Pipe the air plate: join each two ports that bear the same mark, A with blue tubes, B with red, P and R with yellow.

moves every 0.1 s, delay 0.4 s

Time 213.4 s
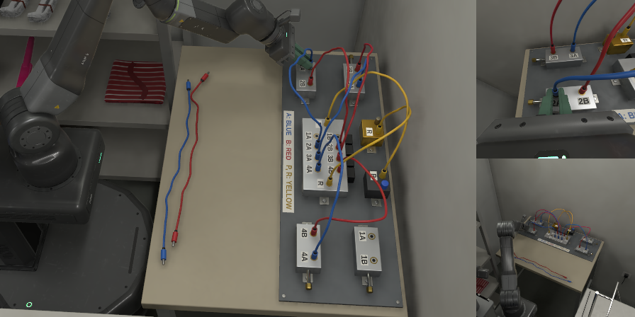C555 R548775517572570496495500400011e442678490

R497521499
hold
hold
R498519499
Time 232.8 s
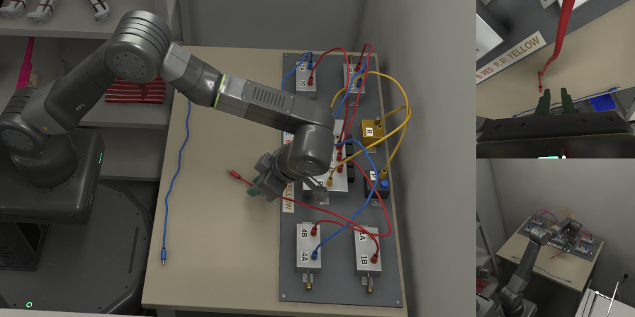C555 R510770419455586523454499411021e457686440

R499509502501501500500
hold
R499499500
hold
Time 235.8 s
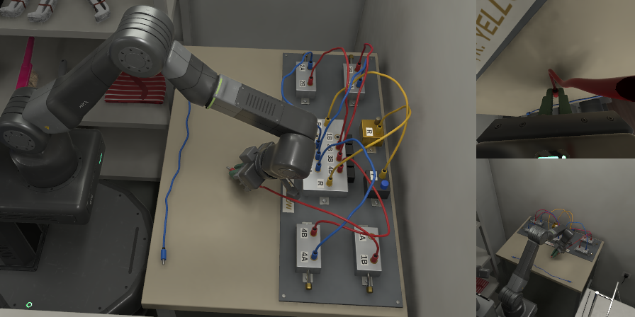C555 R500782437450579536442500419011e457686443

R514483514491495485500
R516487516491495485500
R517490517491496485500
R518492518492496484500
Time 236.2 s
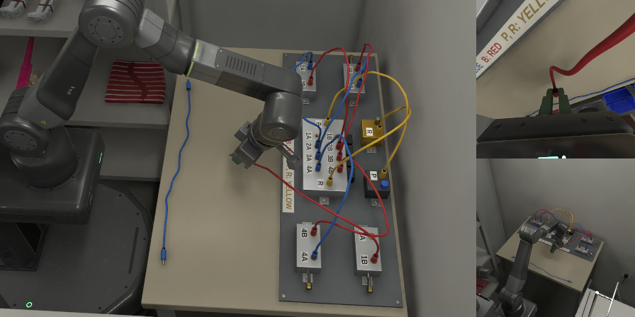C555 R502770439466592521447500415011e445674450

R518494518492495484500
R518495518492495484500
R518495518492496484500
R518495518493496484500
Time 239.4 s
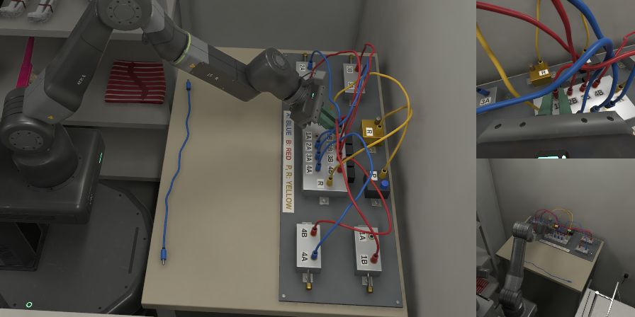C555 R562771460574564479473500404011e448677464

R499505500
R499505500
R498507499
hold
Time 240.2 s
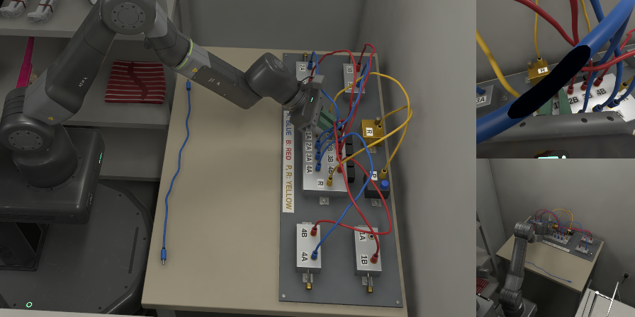C555 R562774460575563479473499404011e450678463

R499518500501500504500
R498520500
R498520500501500504500
R498522499501500506500
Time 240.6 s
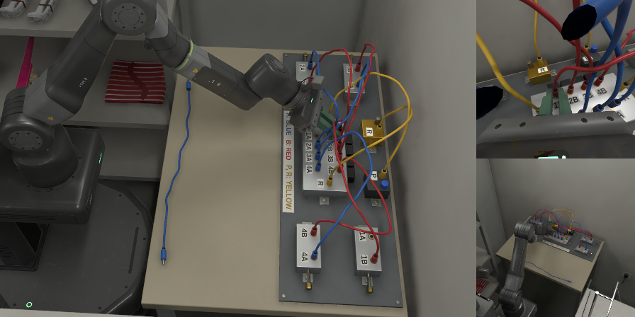C555 R562775460575563479473499404011e451679463

hold
hold
hold
hold
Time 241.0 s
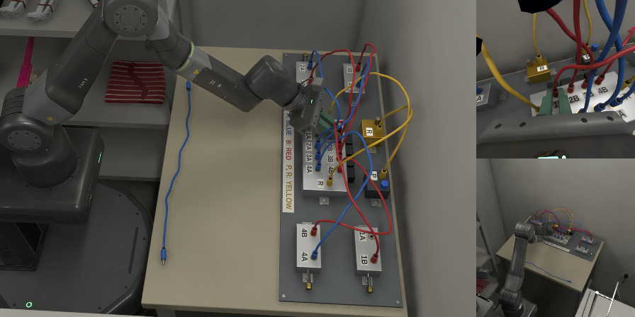C555 R562776460575563478473499404011e452679463

hold
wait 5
R499510500501499503500
R499500499500499501500
R499498499
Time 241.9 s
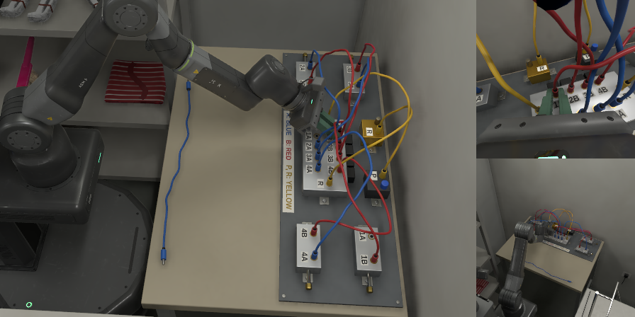C555 R562776460575563478473499404011e452680463

R499498499500500500500
hold
hold
R499505500500500501500
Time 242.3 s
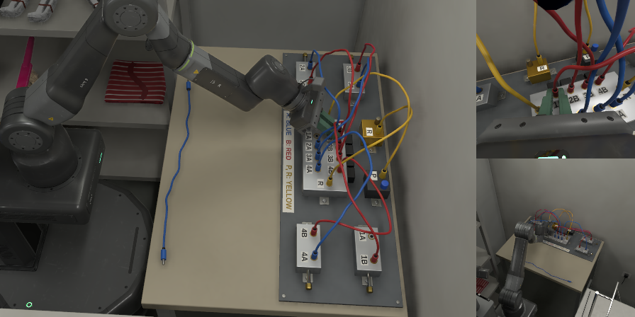C555 R562776460575563479474499404011e451679463

R499511500501500502500
R498516500501500503500
R498519500501500504500
R498522500501500505500
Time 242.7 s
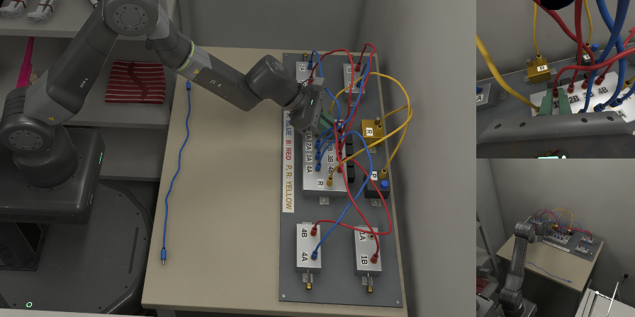C555 R562776460574563479474499404011e451679463

R498524500501500506500
R498525500
hold
hold
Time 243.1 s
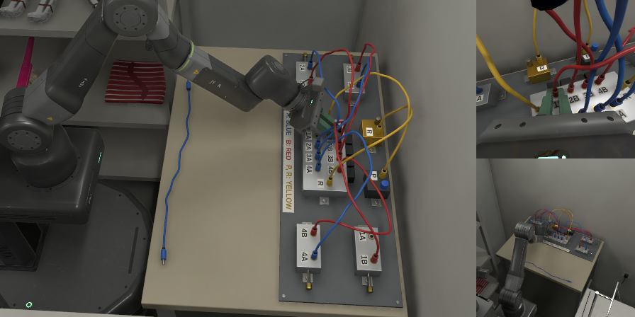C555 R562776460575563479473499404011e452679463

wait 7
R499512499501499503500
R499501499500499501500
R499498499
R499498500500500500500
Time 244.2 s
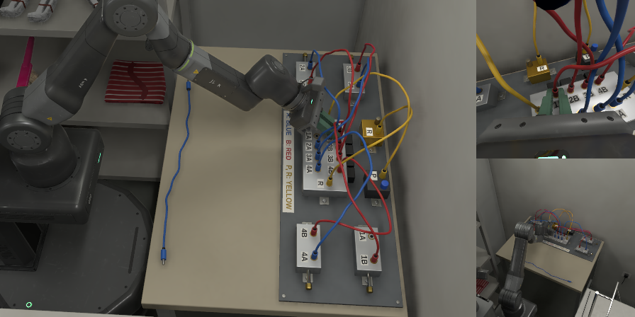C555 R562776460575563478473499404011e452680463

hold
hold
R499499500
R499501500500500500510
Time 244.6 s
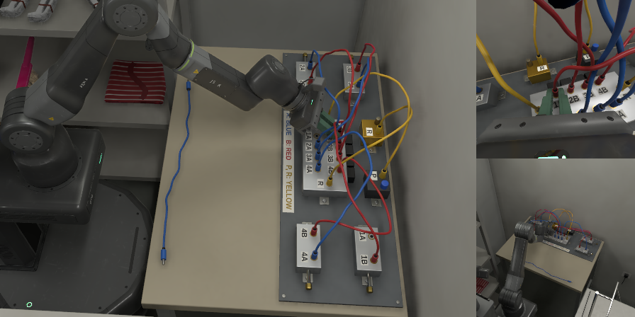C555 R562776460574563479474499404011e451679463

hold
hold
hold
R499499500
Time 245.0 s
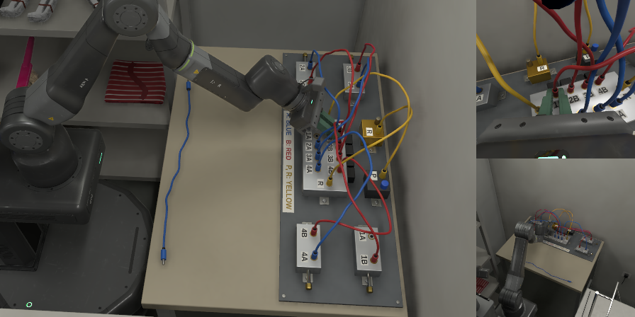C555 R562776460575563479474499404011e451679463

R495493501
R489485502500500501500
R480477505501501504500
R473473507502503506500
R463476510503504509500
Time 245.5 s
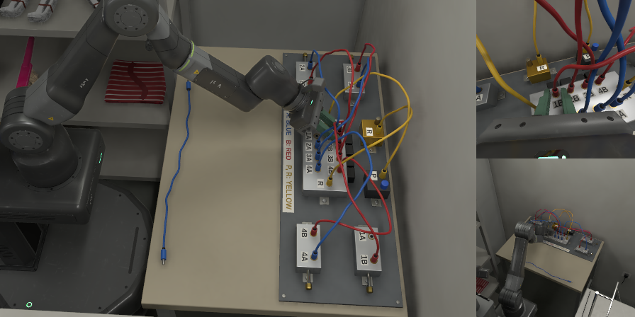C555 R562776460575563479474499404021e451679463

R454483513504505513500
R453490514505508514500
R459495513505510515500
R465498512506511515500
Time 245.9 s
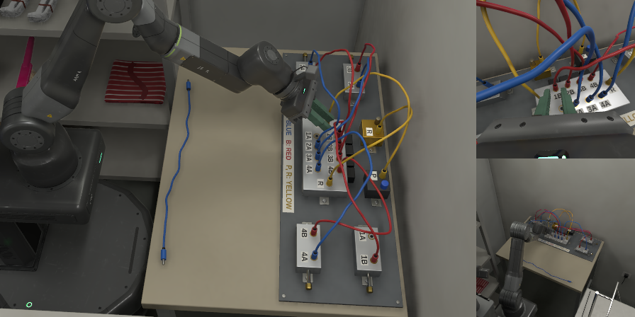C555 R555767461571567479472499404021e442672467

R470500512507511514500
R473501512507512514500
R474502511507512514500
R474502511508512513500
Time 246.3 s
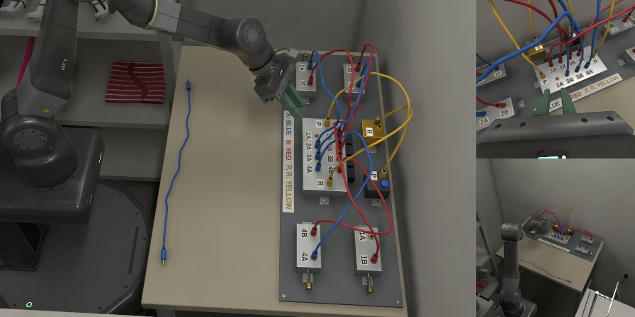C555 R536762467554581477462499408021e428665471

R475502511509512512500
R476502511510512512500
R476503510510512512500
R476503510510512511500
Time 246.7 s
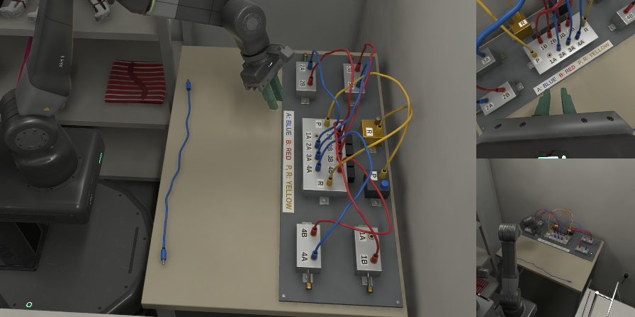C555 R524763472532592479447499415021e426664472

R475503511511511510500
R475503511511511510500
R476503511511512509500
R476503511512512509500
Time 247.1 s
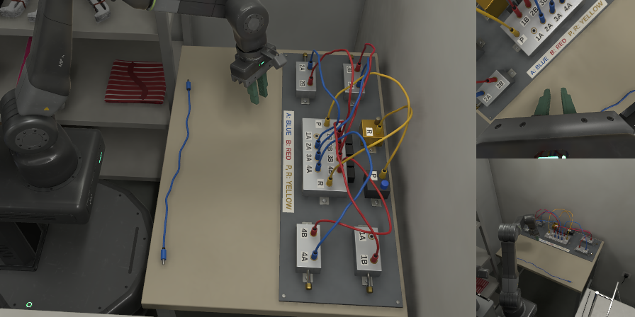C555 R513764477511599489432499427021e425663472

R475503511513511508500
R475504511513511508500
R476503511513512507500
R476503511513512506500
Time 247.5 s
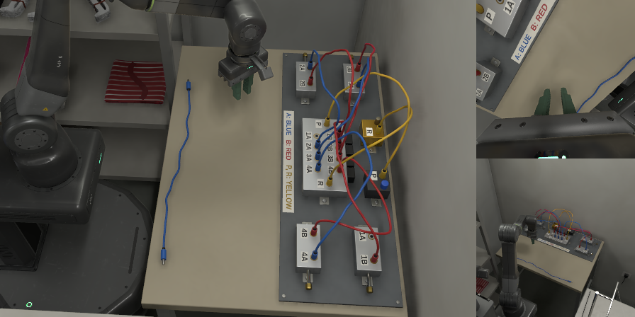C555 R502766482496600505420500440021e424662471

R476503511514511506500
R476503510514511506500
R476503511514511505500
R476504511514511504500
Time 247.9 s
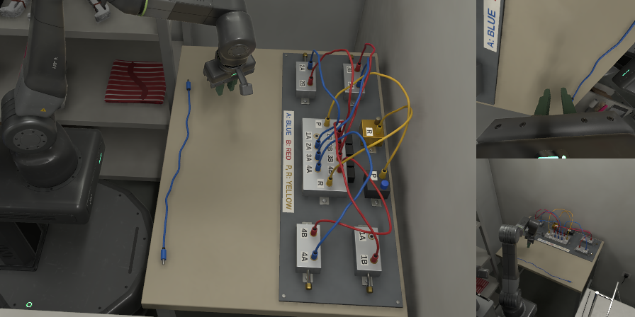C555 R492767487487596526411500455021e421661467

R476505511515511503500
R477509511515511502500
R477513510514511502500
R483515507509508502500
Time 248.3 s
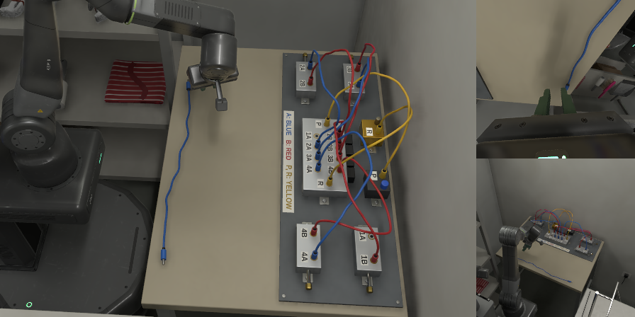C555 R481769492486587548404500471021e417659464

R491515503504503501500
R497511501
hold
R499500500500500500500
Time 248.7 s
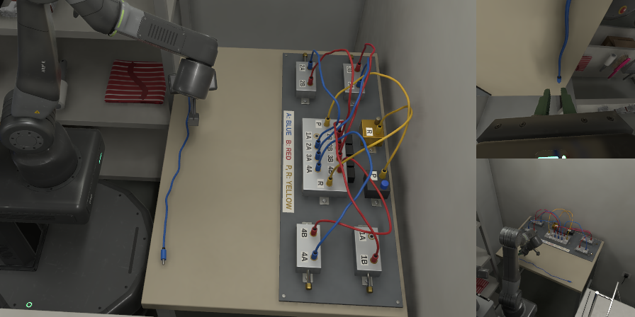C555 R471773497492573568401500488021e415658461

hold
hold
R498505510
R498510520
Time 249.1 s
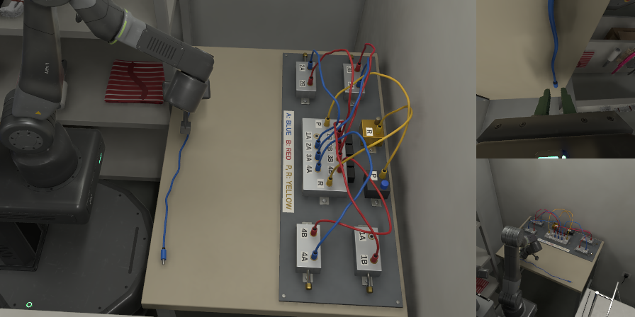C555 R469778498494571570400500491021e419659461

R498514520
R498514514
R498512508
R499509504
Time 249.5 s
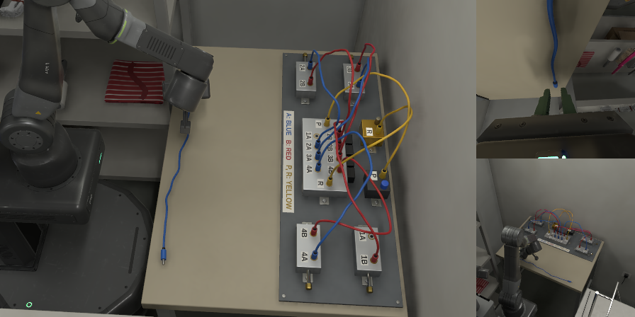C555 R469779500494571570400500491021e419660462

R499504501
R499501500
R499500500500500500479
hold
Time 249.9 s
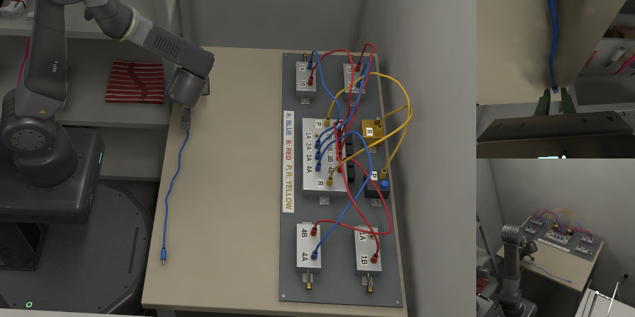C555 R468785507494571570400500491021e424662465

hold
hold
hold
hold
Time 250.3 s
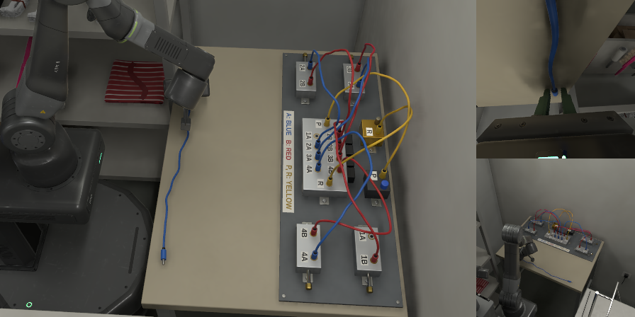C555 R468786507494571570400500491021e425662465

R499493500
R499484500499499500500
R501472497495496499500
R504463493490493498500
R510464483487491497500
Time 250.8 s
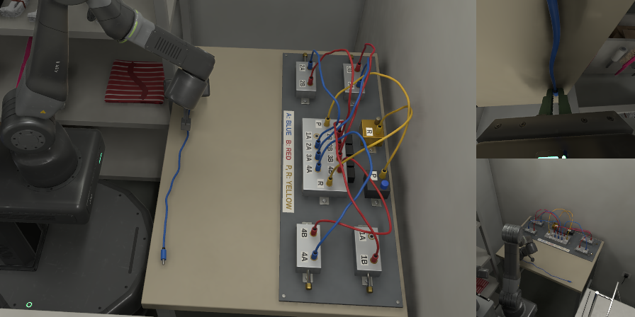C555 R468786507494571570400500491010e425662465

R517471473486490497500
R522482466486489497500
R524491462486489497500
R525496461486490496500
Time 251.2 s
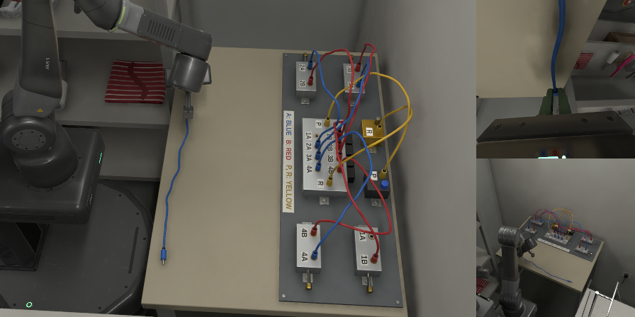C555 R469775506491576564401500485010e414658465

R525497460486490495500
R525498460486489494500
R525498461486489493500
R525498461486489493500
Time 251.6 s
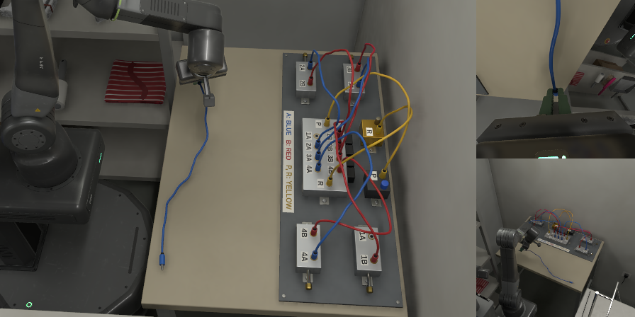C555 R478766492486588545405500469009e412657464

R525497460486489492500
R525497460487489492500
R524497460488489492500
R524498461488489491500
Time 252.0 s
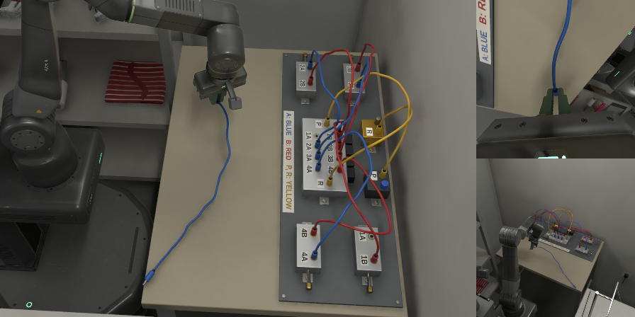C555 R490764474489597523411500455009e417659463

R525498460488490490500
R525498460488490489500
R524497460489489489500
R524497461490489489500
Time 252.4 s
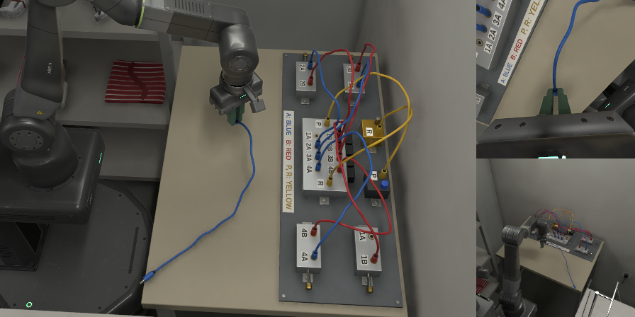C555 R501763457498600503420500441009e421660462

R525498461490489489500
R526498461490489488500
R527498462490489487500
R530499463491489487500
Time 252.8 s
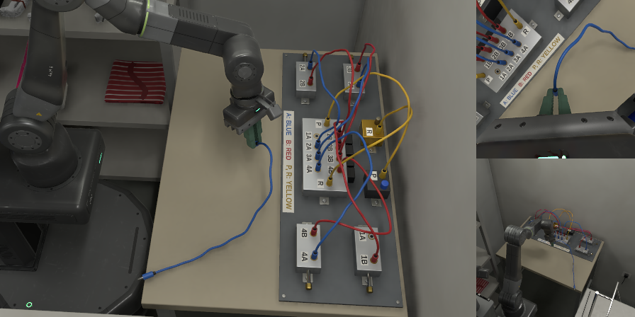C555 R512761439514598486430500429009e423661459

R534500464492490488500
R540501466493492489500
R544501470494493490500
R546502473496495491500
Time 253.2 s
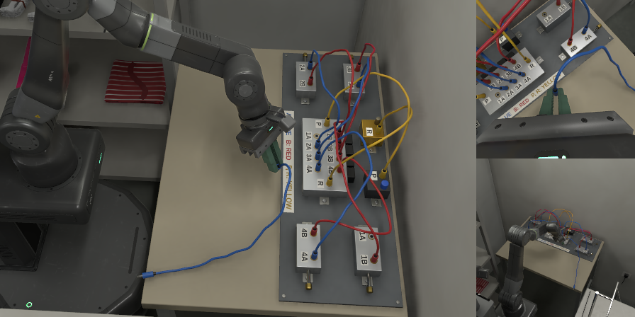C555 R524760422534591476442500418009e426662455

R547503475497497492500
R548504477497498493500
R547505477496498493500
R540513480497498494500
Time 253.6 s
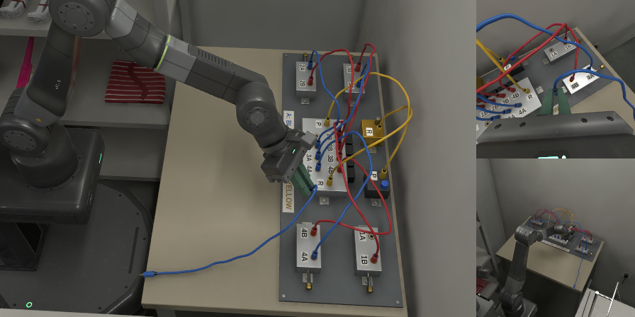C555 R542760408551581473453500412009e436668449

R532520485498499495500
R520521490
R510516495
R503508498
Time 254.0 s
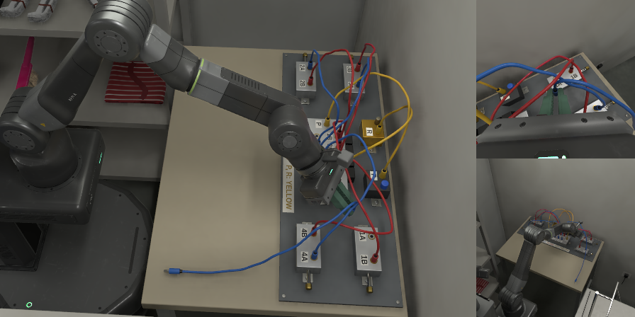C555 R563761397560574471456500410009e450679444

hold
R499500501
hold
hold
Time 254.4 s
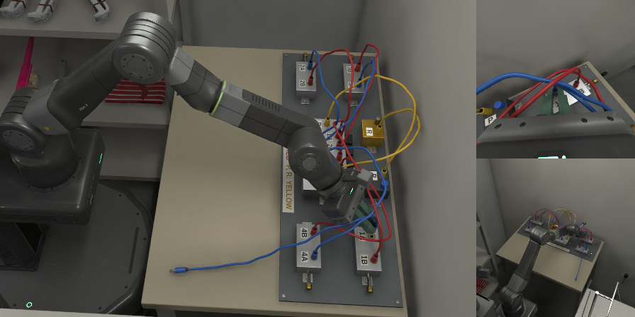C555 R573769392563571470457500410009e459688441

hold
hold
hold
R499499501
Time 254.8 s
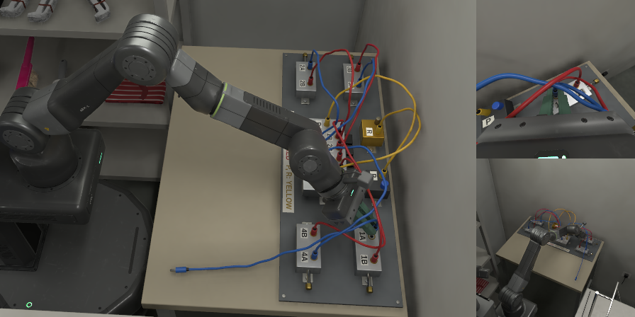C555 R574770392564571470457500410009e459688441

hold
hold
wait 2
R500503501499500499500
R500506501
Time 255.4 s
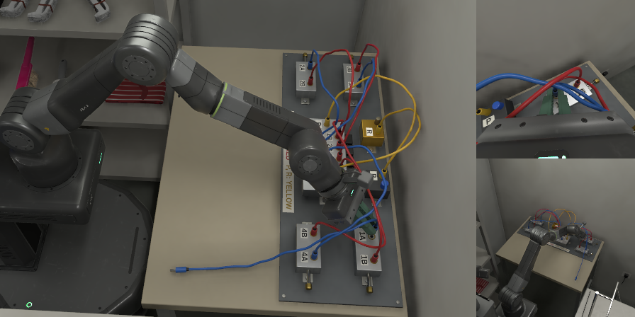C555 R574770392563571470457500410009e459688441

R500506501
R499504500
R499505500
R499506501
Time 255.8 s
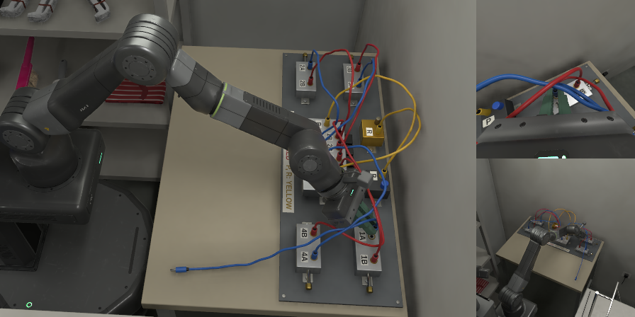C555 R574771392564571470457500410009e460688441

R499506501
hold
hold
R499509501501500502500
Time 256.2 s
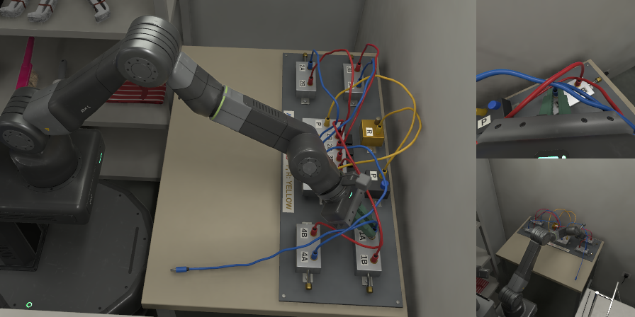C555 R574773392564570469457500410009e461689441

R499515501501500503500
R498517501501500504500
R498518501502500504500
R498520501
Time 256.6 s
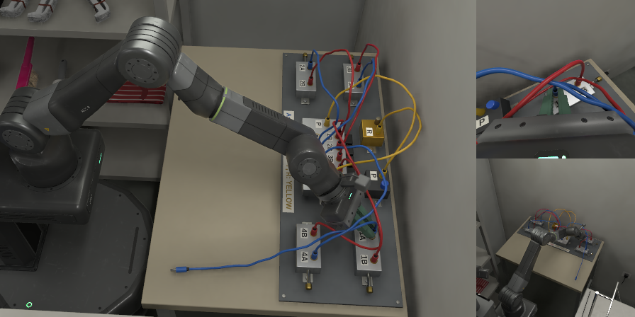C555 R574774392564570469457500410009e461690440

R498522501502500505500
R498523501
hold
hold
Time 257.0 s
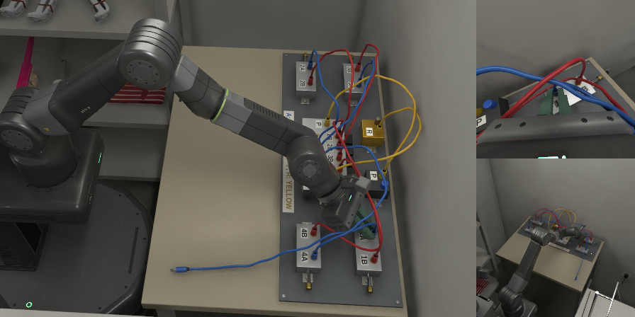C555 R574775392564570469457500410009e462691440

R499511501501500503500
R499501501500500501500
R499498501
hold
R499498501500500500500
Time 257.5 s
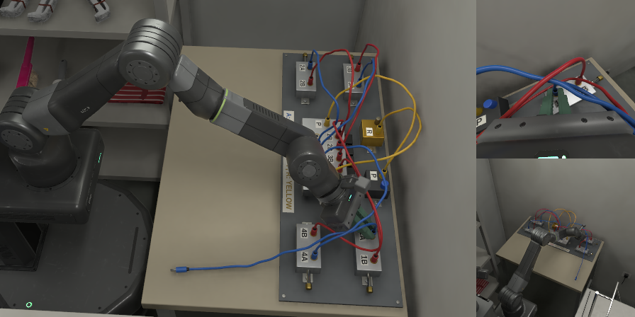C555 R574775392564570469457500410009e462691440

hold
hold
R499500501
R499501501500500499511
hold
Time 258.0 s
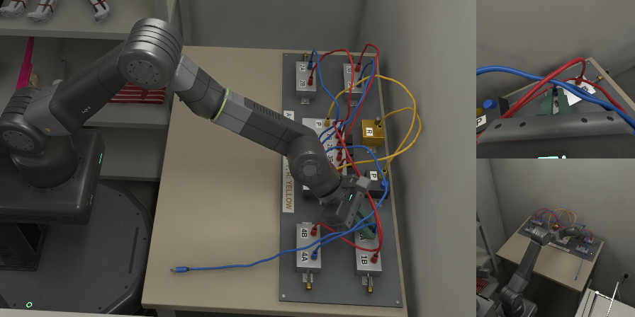C555 R574775392564571469457499410009e461690440

hold
hold
hold
R499500500
R499499500
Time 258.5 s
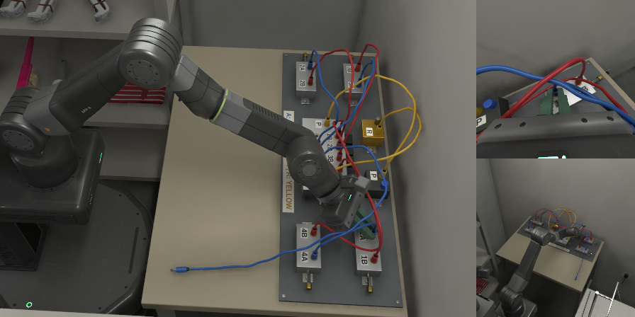C555 R574775392564570469457499410009e461690440

R496493502500500501500
R490485505500499502500
R481476510501499504500
R471472514503499507500
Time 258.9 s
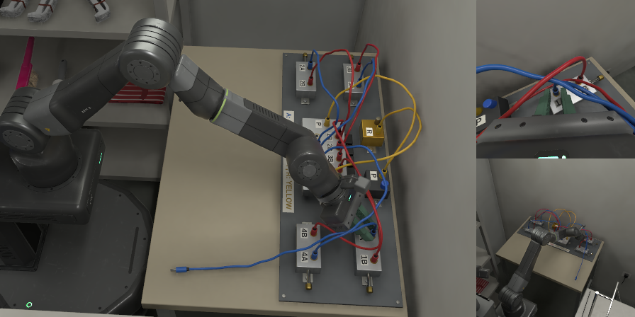C555 R574776393564570469457500410020e461690440

R461477518505499509500
R454486522505499511500
R451492524505498512500
R450494523505498512500
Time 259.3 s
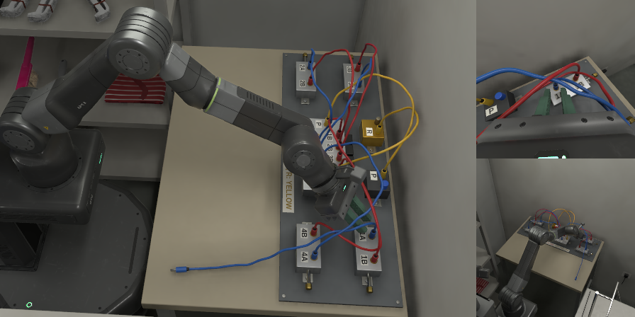C555 R568768395561574471458499409020e457685442

R450496518506498514500
R452497512507496516500
R457499504507495516500
R463501497506494517500
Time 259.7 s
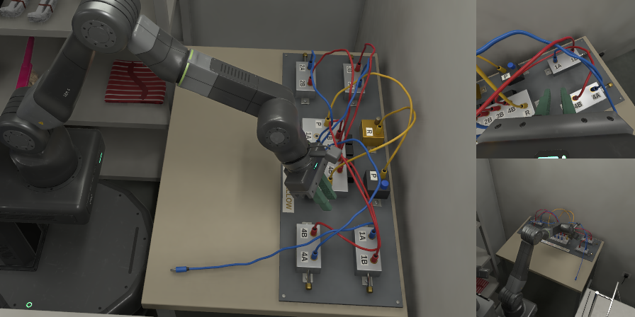C555 R548763405549584478461499408020e443673446

R467503492506494517500
R470504488506494517500
R472504485505494517500
R474505483504494517500
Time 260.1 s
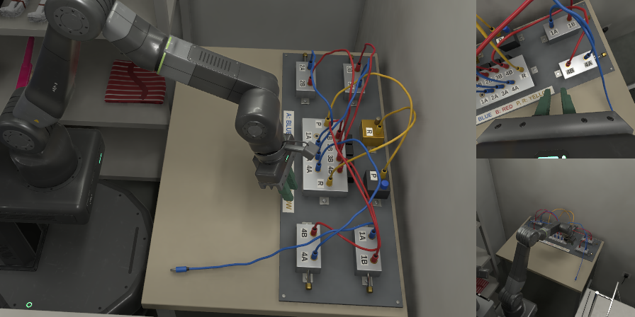C555 R528762409530595489467499406020e433667447

R474505482504494517500
R475505482504494517500
R475505481503494517500
R475505482502494517500
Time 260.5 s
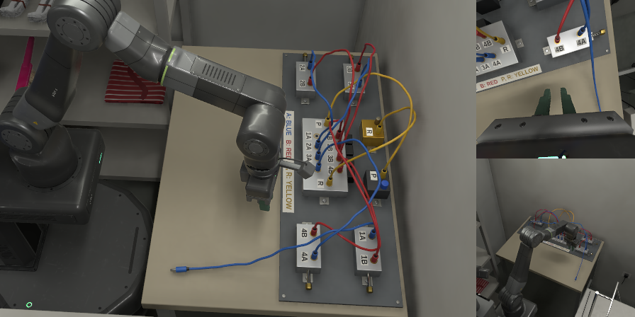C555 R516763403506600498476500403020e435668442

R475505482502494517500
R475505482502494518500
R474505482501494518500
R475505483501494517500
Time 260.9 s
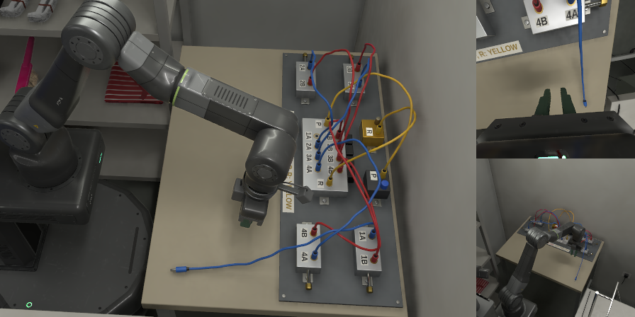C555 R505766394480598503486500401020e441673436

R475506483501494517500
R475507482500494517500
R476511483499494516500
R478515485499494514500
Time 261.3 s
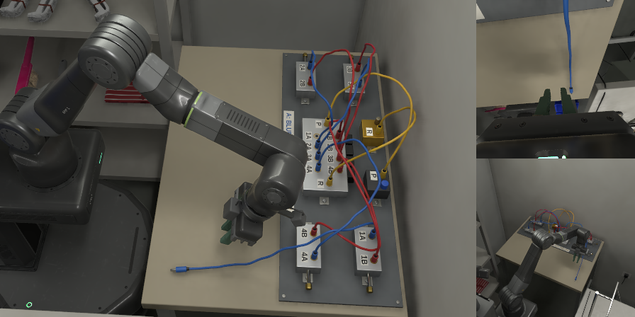C555 R494768386454589502495500400020e448680431

R486517491500496509500
R494515497500499504500
R498508500
R499502501
